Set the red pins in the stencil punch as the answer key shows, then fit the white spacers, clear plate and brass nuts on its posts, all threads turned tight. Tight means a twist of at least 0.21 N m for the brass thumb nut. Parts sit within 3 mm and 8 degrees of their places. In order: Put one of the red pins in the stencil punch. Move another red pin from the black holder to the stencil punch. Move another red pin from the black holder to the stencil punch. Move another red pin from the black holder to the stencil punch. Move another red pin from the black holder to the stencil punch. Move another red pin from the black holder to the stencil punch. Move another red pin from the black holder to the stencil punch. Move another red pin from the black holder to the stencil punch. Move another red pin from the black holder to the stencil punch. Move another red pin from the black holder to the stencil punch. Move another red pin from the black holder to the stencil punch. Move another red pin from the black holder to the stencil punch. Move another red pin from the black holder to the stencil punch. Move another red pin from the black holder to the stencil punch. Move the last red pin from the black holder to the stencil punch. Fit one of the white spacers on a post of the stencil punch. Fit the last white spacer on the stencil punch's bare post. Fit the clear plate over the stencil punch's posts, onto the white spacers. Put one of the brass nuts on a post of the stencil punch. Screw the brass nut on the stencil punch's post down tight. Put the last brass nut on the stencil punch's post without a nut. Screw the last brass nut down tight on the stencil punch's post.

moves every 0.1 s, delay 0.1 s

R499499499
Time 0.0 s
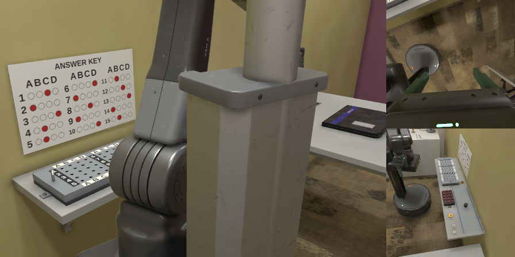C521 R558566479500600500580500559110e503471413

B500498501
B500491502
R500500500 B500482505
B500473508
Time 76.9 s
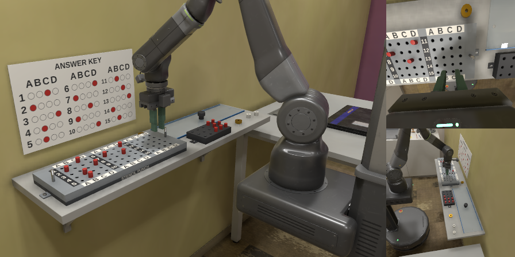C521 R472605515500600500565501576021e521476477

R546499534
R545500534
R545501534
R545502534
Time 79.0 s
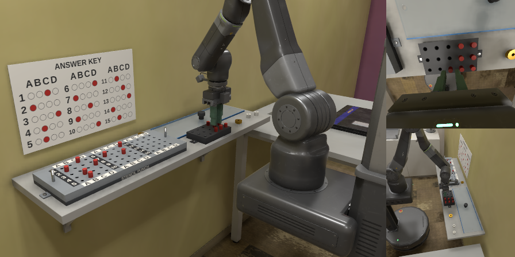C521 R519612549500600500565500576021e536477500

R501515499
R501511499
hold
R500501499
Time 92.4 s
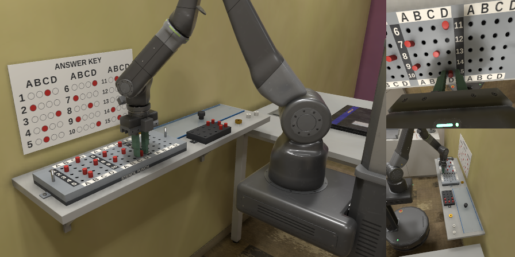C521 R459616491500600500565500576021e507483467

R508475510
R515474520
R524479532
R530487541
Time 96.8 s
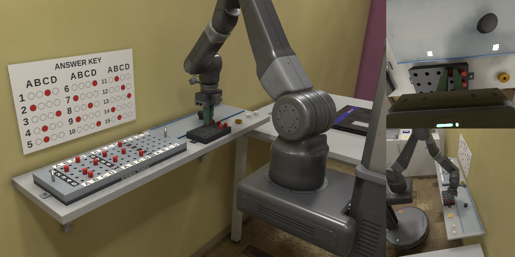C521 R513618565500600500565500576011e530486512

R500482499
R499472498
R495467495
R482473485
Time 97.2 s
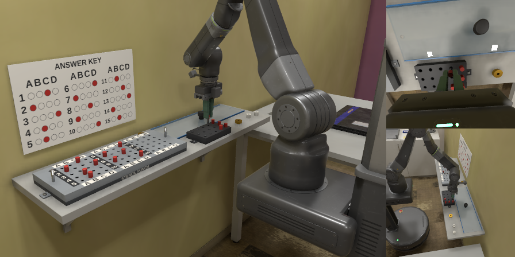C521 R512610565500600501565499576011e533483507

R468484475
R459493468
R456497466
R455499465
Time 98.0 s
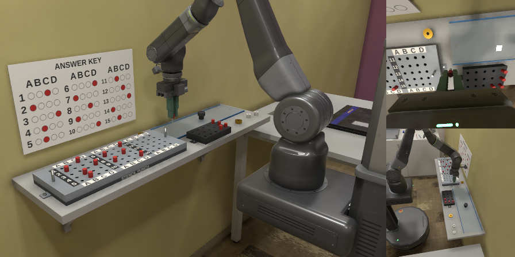C521 R478604541500600500565500576011e522480491

R455502466
R457506467
R460510470
R471512478
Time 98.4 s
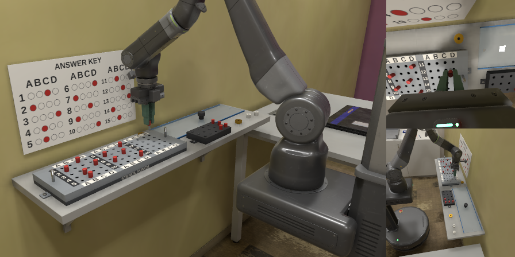C521 R458606527500600500565500576011e512483485

R483511486
R494506494
R499501498
hold
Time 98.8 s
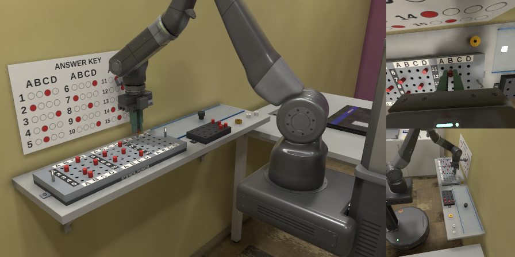C521 R451610522500600500565500576011e506487482

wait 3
R502500501
hold
hold
R501499500
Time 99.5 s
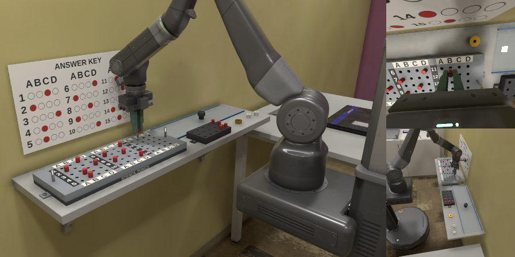C521 R451610522500600500565500576011e506487483

hold
R501500500
R501506500
R501512500
R501516500
R501515500500500500510
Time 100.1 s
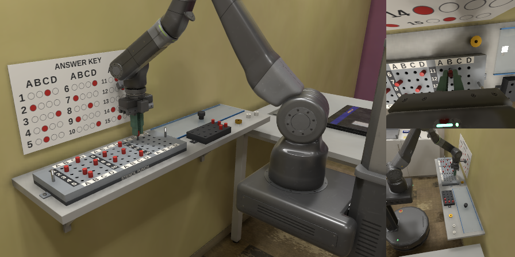C521 R451613522500600500565500576011e504488483

R501509500
hold
hold
R501498500
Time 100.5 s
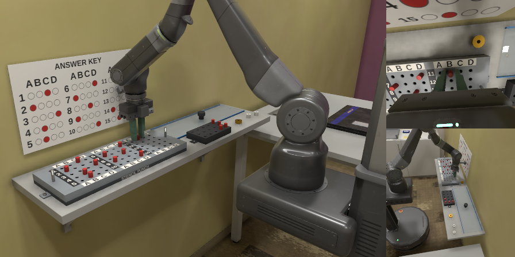C521 R451617523500600500565500576021e502490484

R501490499
R503482500
R512476505
R523474510
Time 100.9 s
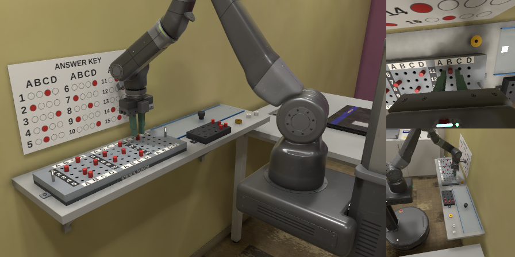C521 R452612523500600500565500576021e504489483

R536479517
R546487522
R551494524
R552498524
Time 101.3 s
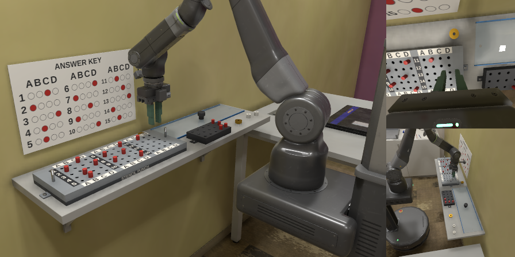C521 R468605530500600500565500576021e515481485

R552499524
R552500524
R552500524
R552500523
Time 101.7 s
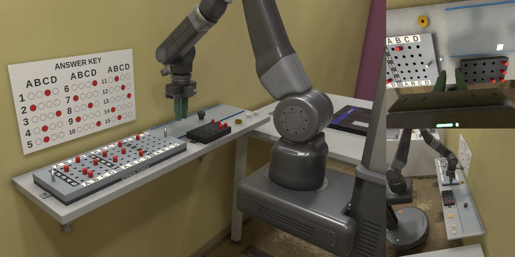C521 R490605540500600499565501576021e526477489

R551501523
R551505523
R549510523
R545513521
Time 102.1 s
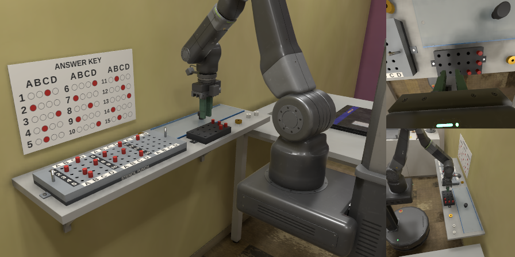C521 R512606550499600500565501576021e535476495

R533514515
R519513508
R508508503
hold
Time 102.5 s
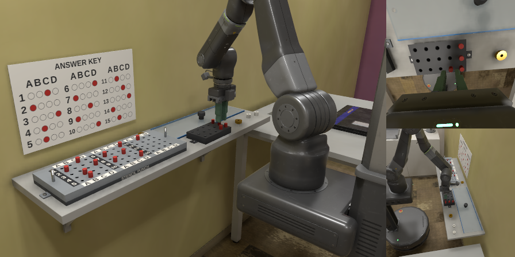C521 R524612555500600500565501576021e539478503

hold
hold
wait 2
R499499498
hold
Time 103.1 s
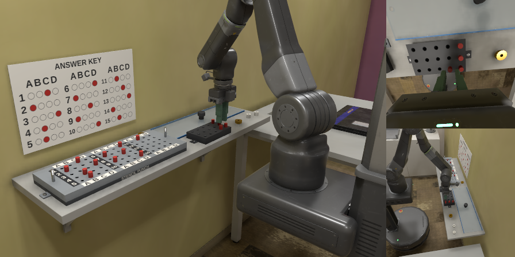C521 R525612555500600500565500576021e539478503

hold
hold
R500508499
R500515499
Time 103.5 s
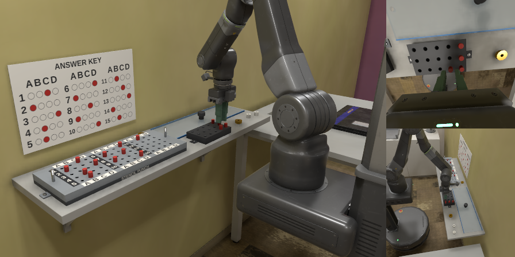C521 R524612555500600500565500576021e539478503

R500515499
R501511499
hold
hold
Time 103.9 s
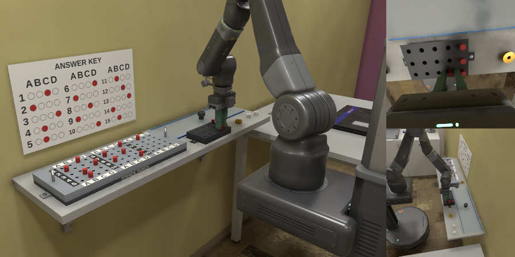C521 R524618555500600500565500576021e536481507

R500499499
R500500499500500500486
hold
hold
hold
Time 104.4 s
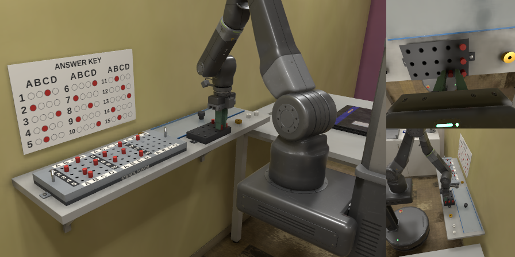C521 R524619555500600500565500576013e536481507

hold
hold
R500494499501500500495
R500486499
R499473497
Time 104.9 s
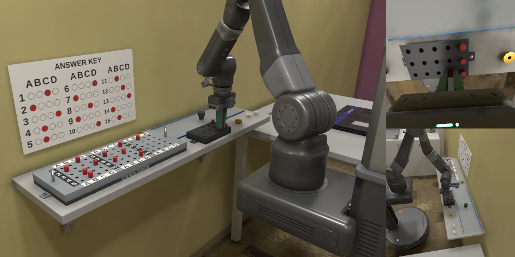C521 R524618555500600500565500576011e536481507

R495460495
R484455490
R470461484
R459471478
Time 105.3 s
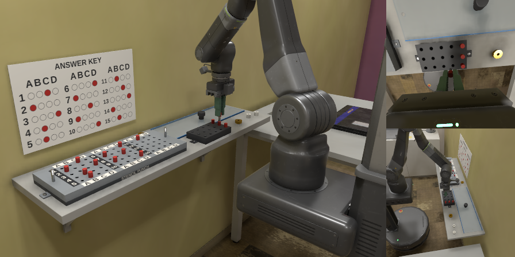C521 R521603553500600501565499576011e541474496

R454482475
R451489474
R451495473
R450499472
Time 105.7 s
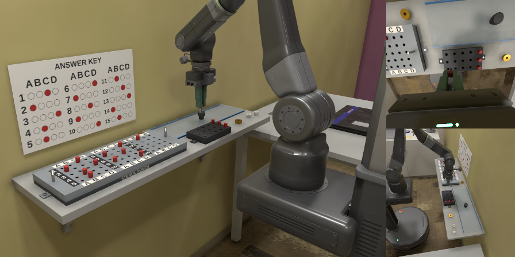C521 R502594544501600501565499576011e538472486

R450502472
R451507474
R453514474
R456521476
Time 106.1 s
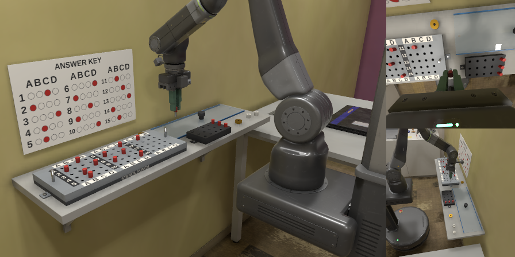C521 R480595533501600501565499576011e528475483

R460527478
R469528483
R481523489
R491514495
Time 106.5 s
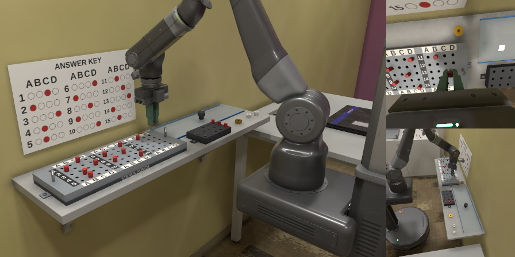C521 R463606524501600501565499576011e514482482

R497505498
hold
hold
hold
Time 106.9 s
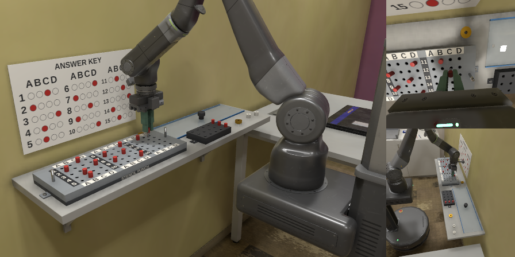C521 R460610523500600501565500576011e510484483

hold
hold
R502500501
hold
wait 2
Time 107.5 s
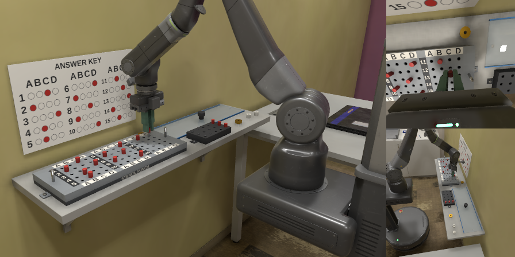C521 R461610523500600500565500576011e510484483

R501506500
R501512500
R501516500
R501515499500500501510
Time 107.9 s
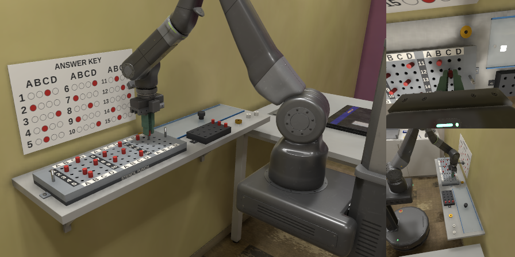C521 R460613523500600500565500576011e509485484

R502510500
R501502500
hold
R501498500
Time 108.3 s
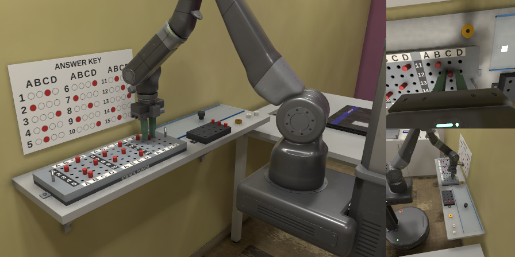C521 R461617523499600500565500576021e507487485

R501491500
R502483500
R508474505
R516470513
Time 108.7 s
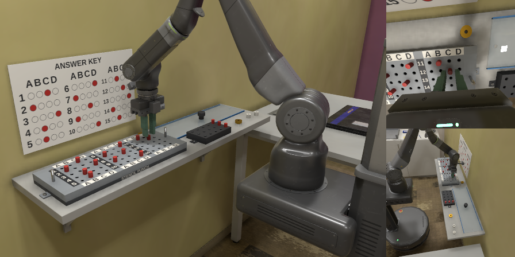C521 R461612524499600500565500576021e509485484

R527475523
R536484531
R540491535
R542495535
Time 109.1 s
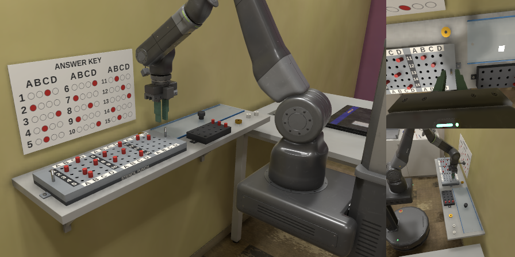C521 R473603534499600500565500576021e519480486

R542498535500500499500
R542499535
R541501535
R541502535
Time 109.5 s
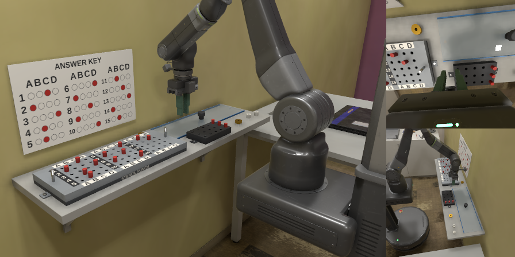C521 R491602549500600500565500576021e527478493

R541505535
R541507534
R538513532
R534517529
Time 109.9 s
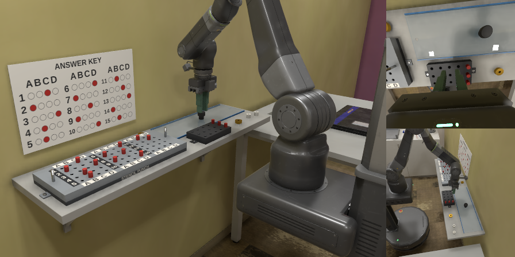C521 R509605563500600500565500576021e533480502

R524517520
R515513511
R506507504
hold
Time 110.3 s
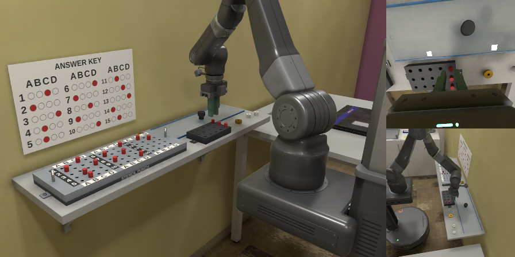C521 R518612571500600500565500576021e535484511

hold
hold
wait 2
R500499498
R499499497
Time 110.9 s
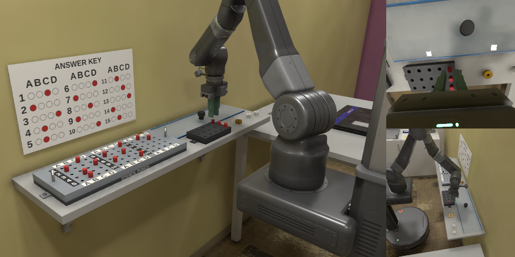C521 R518612571500600500565500576021e535484512

hold
hold
hold
R501507499
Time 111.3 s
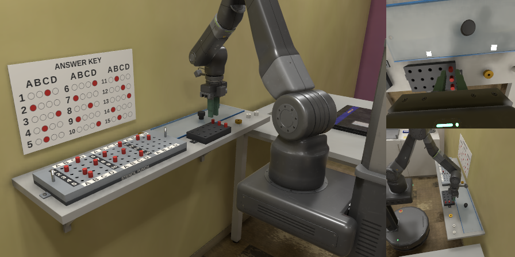C521 R518612571500600500565500576021e535484512

R501515499
R500516499
R500511499
hold
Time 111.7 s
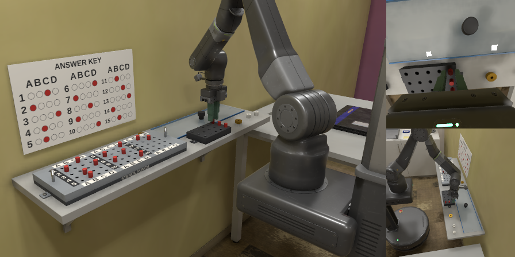C521 R518617571500600500565500576021e533487514

R501501499
hold
R500499499500500500486
R500499499
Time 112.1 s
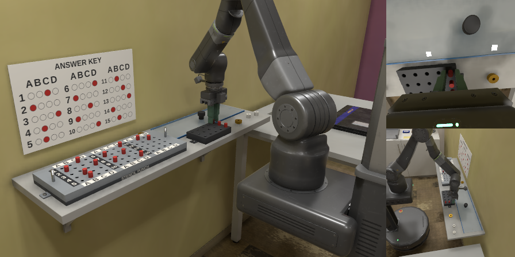C521 R518619571500600500565500576021e533487515

hold
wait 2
R500499499500500500495
R500496499
R500489499
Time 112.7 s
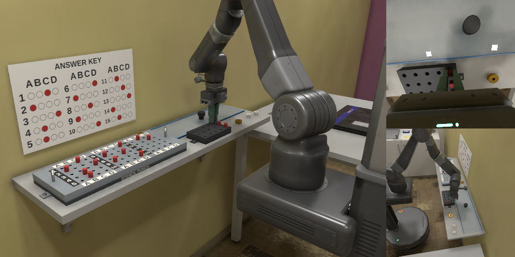C521 R518618571500600500565500576011e533487515

R500476498
R499462497
R493456491
R484457482
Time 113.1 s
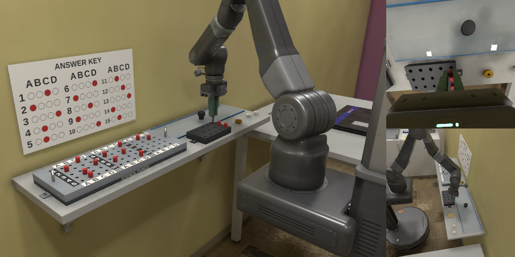C521 R517609571500600500565500576011e536483510

R475465474
R469474467
R466484463
R465490462
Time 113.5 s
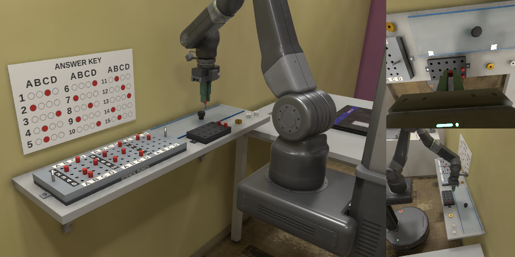C521 R507594561500600500565500576011e537476497

R465495462
R464498462
R464501462
R464504462
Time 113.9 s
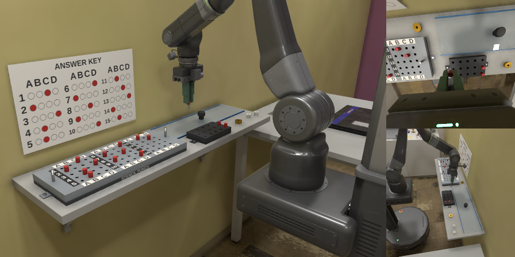C521 R492592545501600500565499576011e533474487

R465509462
R466514464
R472522469
R479532477
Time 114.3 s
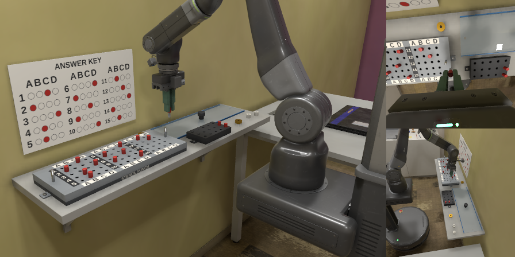C521 R476595530501600500565499576011e526475482

R488533487
R495526495
R500515499
hold
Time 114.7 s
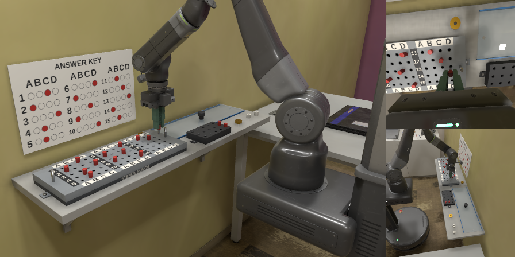C521 R469608524501600500565500576011e516481483

hold
hold
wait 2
R502500500
hold
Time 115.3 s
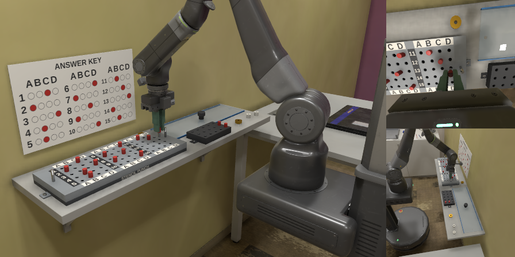C521 R470610524500600500565500576011e515481483

hold
R501499500
hold
R501500500
R501506500
R501512500
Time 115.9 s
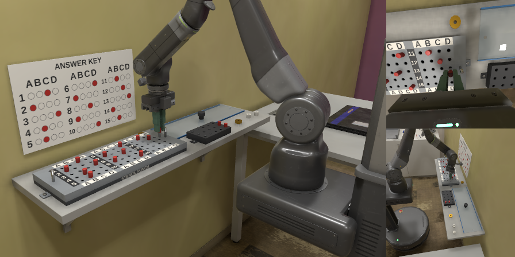C521 R470610524500600500565500576011e515481483

R501516500
R501515499500500500510
R501509500501500500506
R501502500
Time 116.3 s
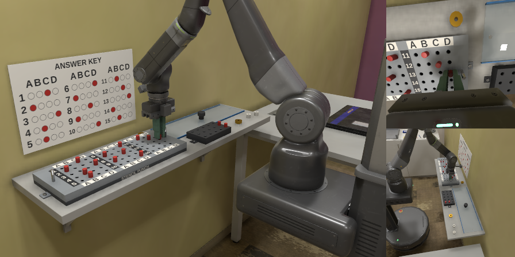C521 R470616524500600500565500576011e511484485

hold
R501499500
R501491500
R501482500
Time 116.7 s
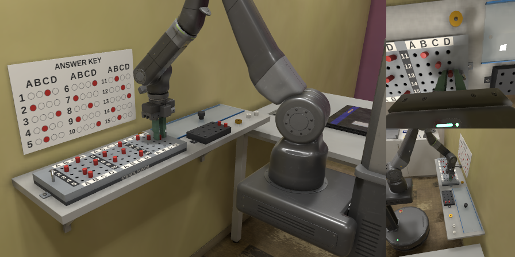C521 R470616524500600500565499576017e511484485

R503470501
R507464505500500500504
R519466514
R531475524
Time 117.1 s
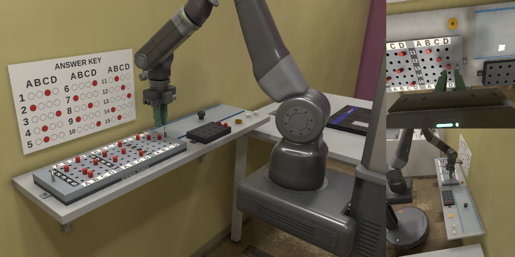C521 R472604525500600501565499576017e518479482

R539485531
R542492534
R543496534500500500500
R543499534
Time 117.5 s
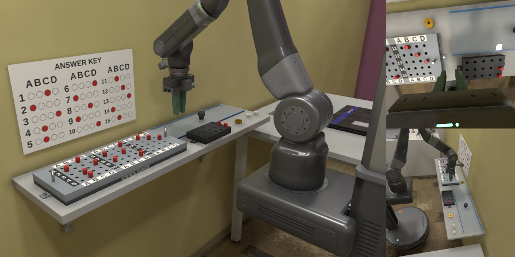C521 R488598539500600500565500576021e529475486

R543501534
R542504534
R542509533
R541515532
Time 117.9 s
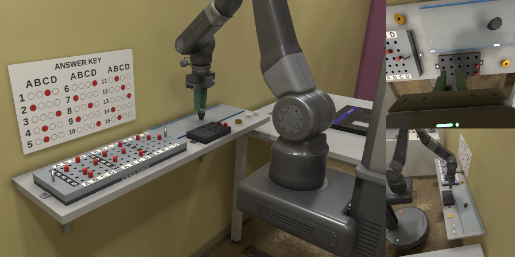C521 R507599553500600500565500576021e536475493

R537521529
R531526525
R522523517
R513517509
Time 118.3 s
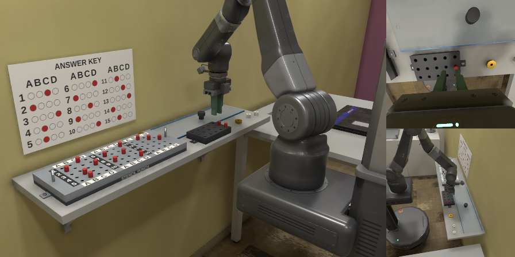C521 R522609564500600500565500576021e538479505

R505508503
R502502500
hold
hold
hold
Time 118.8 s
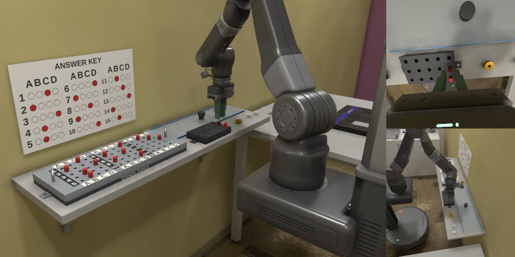C521 R524612566500600500565500576021e538482509

hold
R499499498
hold
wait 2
R501507499
